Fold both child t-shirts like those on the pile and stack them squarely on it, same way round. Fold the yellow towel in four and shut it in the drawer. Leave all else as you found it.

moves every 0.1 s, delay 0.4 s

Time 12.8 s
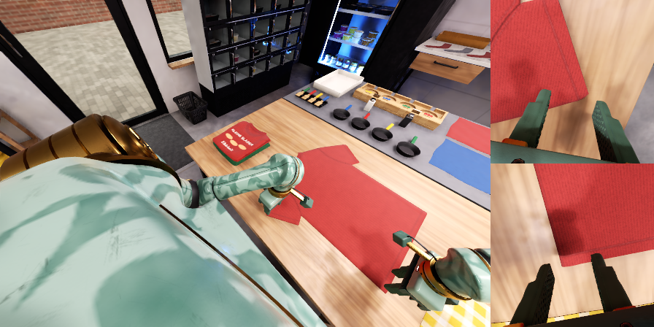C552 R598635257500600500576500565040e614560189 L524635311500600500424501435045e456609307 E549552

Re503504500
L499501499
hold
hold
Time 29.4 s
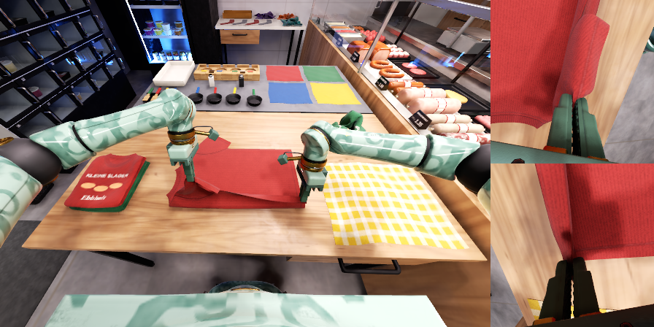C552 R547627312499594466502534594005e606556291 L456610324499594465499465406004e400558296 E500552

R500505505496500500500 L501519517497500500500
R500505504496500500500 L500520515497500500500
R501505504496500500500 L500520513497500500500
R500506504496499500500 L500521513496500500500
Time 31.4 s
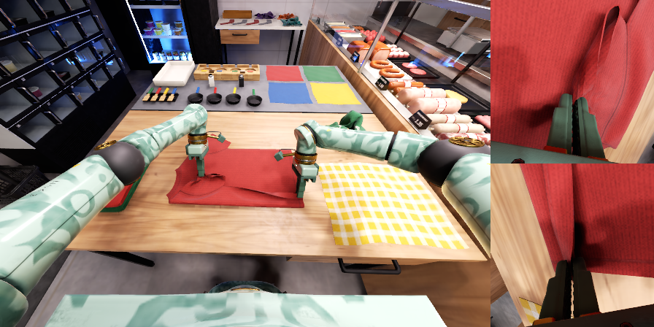C552 R547633318499586450501550586005e595559297 L457633342499587450499450413004e434567303 E500552

R501489508506500500500 L501489507506501500500
R500485512511500500500 L500486508510501500500
R500481517515500500500 L500482509514500500500
R500479523515500500500 L500480508515500499500
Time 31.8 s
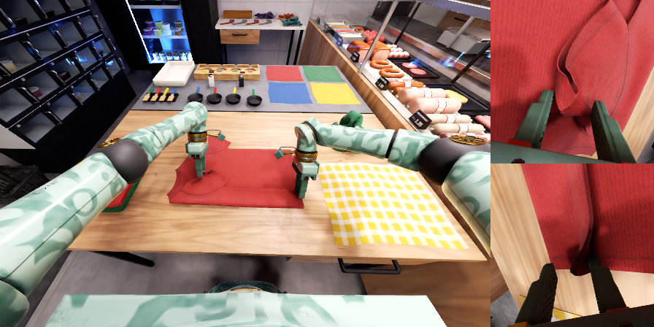C552 R547632319499587450501550587034e595558298 L456631344499587450499450413041e437565304 E500552

R500479529515500500500 L500479508515500499500
R501481536516500500500 L500481508515500499500
R501484539516500499500 L501483506515500499500
R500487535515500499500 L501488504515500500500
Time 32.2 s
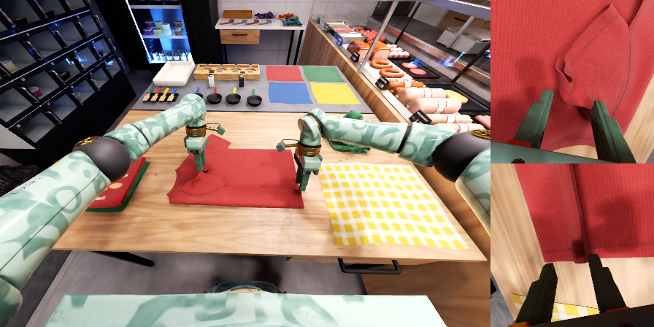C552 R548625325499593464501536593034e599554297 L457625348499593464498464407041e425564303 E500552

R500492527513500500500 L500493504513500500500
R501496515508500500500 L500496502507500499500
R501499504503500500500
L500500500500500500500
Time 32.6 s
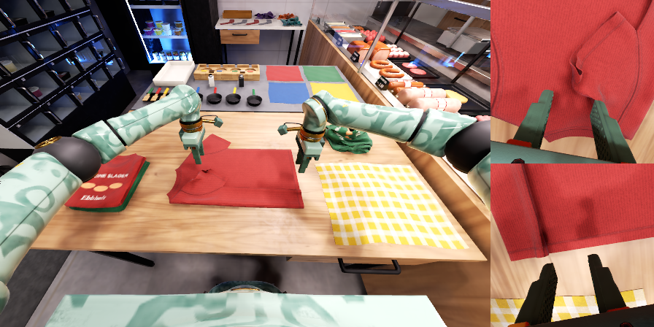C552 R548617340500599487501513599034e599548298 L457617351500599487498487401041e413562300 E500552

hold
hold
B502500500
B505500500
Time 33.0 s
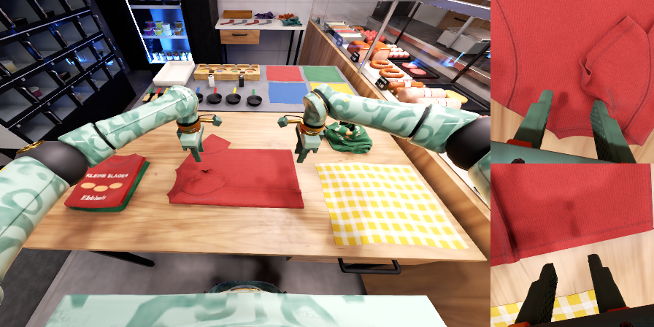C552 R548615348500600500501500600034e599548298 L457615352500600500498500400041e408562298 E500552

B508500500
L500500500 B511500500
B514500500
B517500500
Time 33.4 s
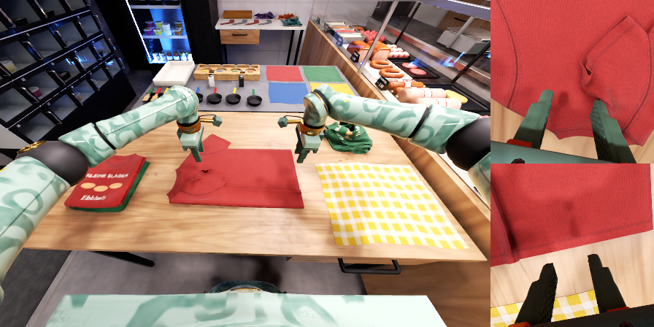C552 R548615348500600500501500600034e599548298 L457615353500600500498500400041e408562299 E500552

B518500500
B520499500
B521499500
B522500500
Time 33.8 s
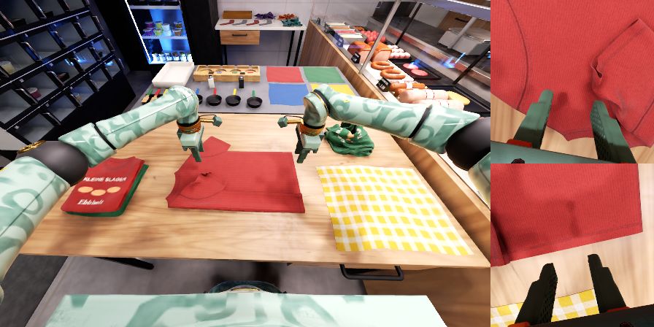C552 R548615348500600500501500600034e599548298 L457615352500600500498500400041e408562299 E500552

B522500500
B521500501
B520500501
R500499499 B519500500
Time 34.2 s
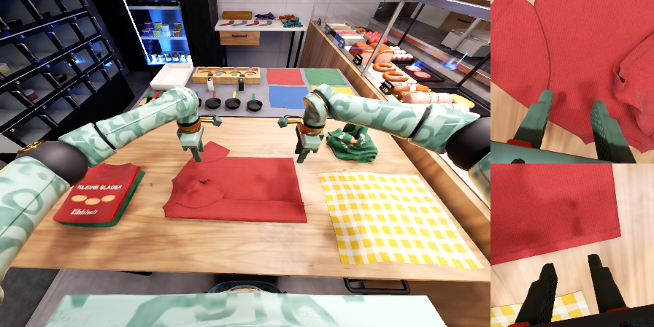C552 R548615348500600500501500600034e599548298 L457615352500600500498500400041e408562298 E500552

B517500500
B515500500
B512500500
B508500500
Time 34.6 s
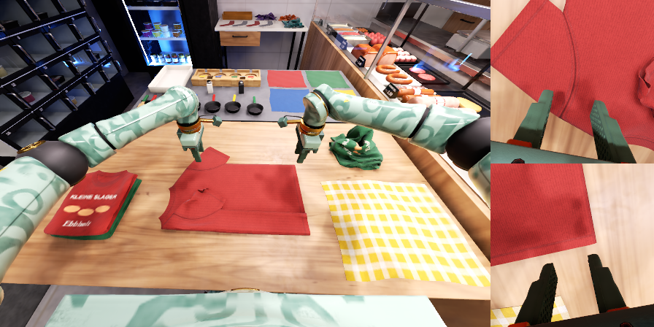C552 R548615348500600500501500600034e599548298 L457615352500600499498499400041e408562298 E500552

B505500500
hold
hold
hold
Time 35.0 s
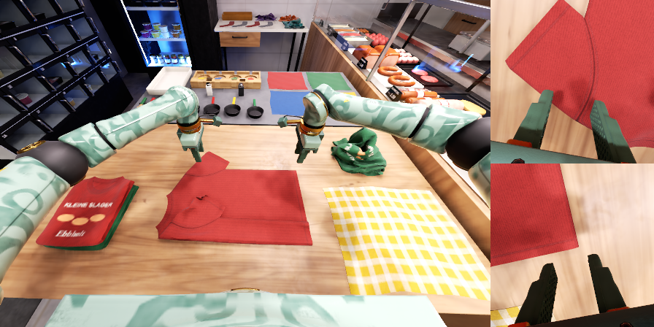C552 R548615348500600500501500600034e599548298 L457615352500600499498499400041e408562298 E500552

hold
R500508496 L500509511
R501518493 L501518523500500500497
R501521493 L502521527501500500500
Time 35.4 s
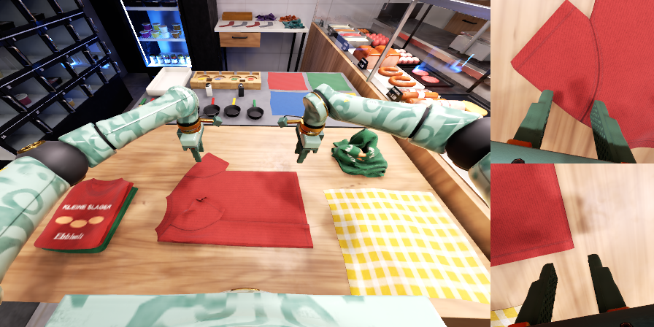C552 R548615348500600500501500600034e599548298 L457615352500600499498499400041e408562298 E500552

R501520492 L502520527
R500520491 L501520527
R500519492 L501519525
R500512495 L501511516
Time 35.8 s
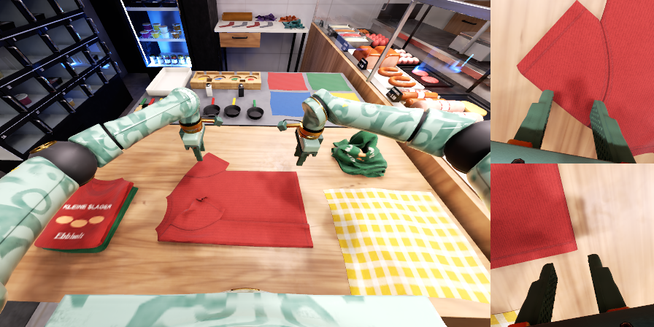C552 R548619347500600500502500600034e600550297 L457619357500600499498499400038e413564300 E500552

hold
L499499501
hold
R500501500 L500501499
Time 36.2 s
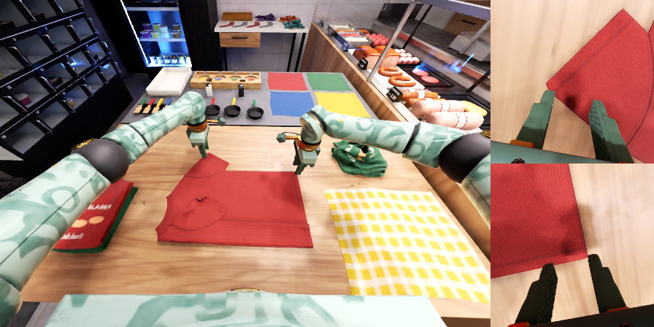C552 R548628343500600500501500600034e600555296 L458628369500600499498499400038e428565303 E500552

R500507500 L501507499501500500500
R500513500500501500500 L502513499
R499516500 L502516499501500501500
R499516500 L502515499
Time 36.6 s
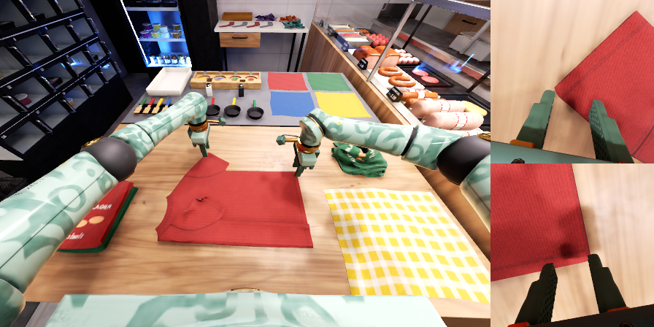C552 R548629343500600500501500600034e600555296 L458629370500600499498499400038e430565304 E500552

R500510499 L501509499
R500502500 L500502499501501500497
hold
L500502499500500500500
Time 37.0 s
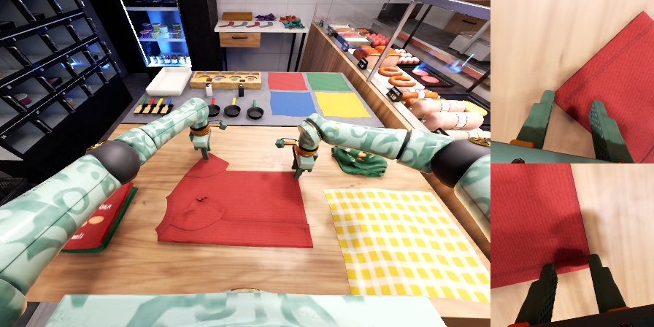C552 R548634343500600500502500600034e599558296 L458634370500600500498500400038e432567303 E500552

hold
hold
hold
hold
